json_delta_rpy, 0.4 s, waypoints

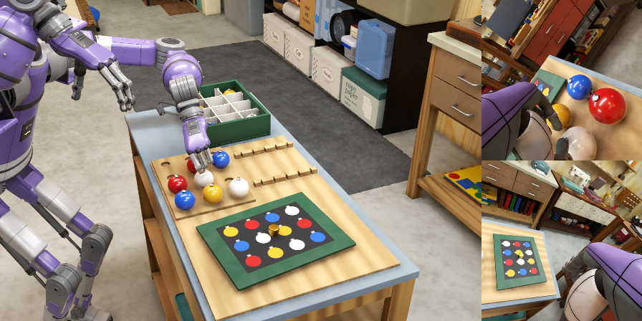R 489 -271 408, 0 0 -100, 100 0 0, 96, tips 15 -12 123, 21 106 124, 4 106 125, -13 107 122. L 568 17 73, 24 6 -97, -39 92 -4, 5, tips 17 -32 106, 18 -62 108, 7 -43 74, -10 -41 66. Base. Camera 1016 -1058 825, -26 81 -53, 96 29 -2

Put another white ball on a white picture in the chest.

{"right": {"position": {"x": -0.1, "y": 0.3, "z": 0.3}, "rotation": {"roll": -0.1, "pitch": 0.0, "yaw": 0.0}}, "left": {"position": {"x": 3.1, "y": 0.8, "z": -13.0}, "rotation": {"roll": -0.1, "pitch": -0.1, "yaw": 0.5}, "thumb": {"thumb_x": 0.0, "thumb_y": 0.7, "thumb_z": 0.1}, "index": {"index_x": -0.2, "index_y": 0.2, "index_z": -0.1}, "middle": {"middle_x": 0.0, "middle_y": -0.1, "middle_z": 0.2}, "ring": {"ring_x": 0.0, "ring_y": -0.3, "ring_z": -0.1}}, "base": {"forward": -0.4, "left": 0.2, "turn_left": 0.0}}
